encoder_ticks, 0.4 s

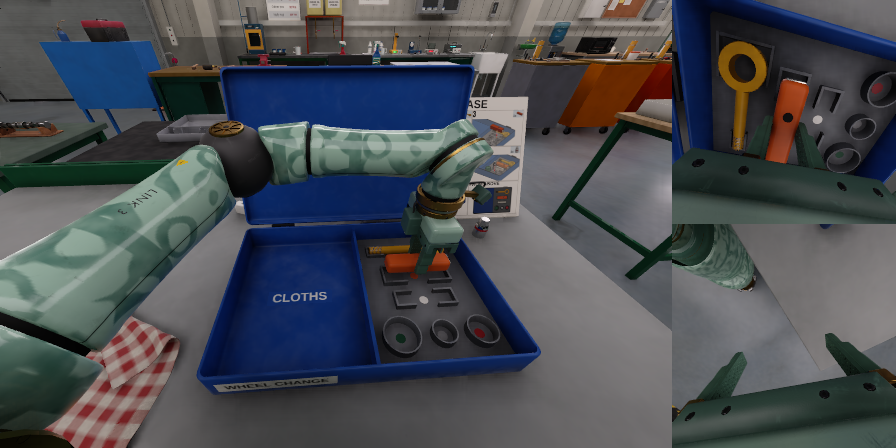R joints 112 77 -69 130 -125 139 -97, 390 -328 148, 1 0 -100, 98 18 1, 110. L joints 114 12 -94 78 -118 110 -30, 573 30 60, -1 2 -100, -87 -49 0, 32. Torso joints 178. Base. Head 25 39. Camera 220 37 400, 71 33 -62, 43 -90 0
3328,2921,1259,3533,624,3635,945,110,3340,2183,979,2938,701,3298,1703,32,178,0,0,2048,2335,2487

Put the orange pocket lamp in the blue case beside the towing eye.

3328,2920,1259,3532,624,3635,945,110,3350,2142,941,2885,708,3335,1665,25,178,0,0,2048,2333,2487
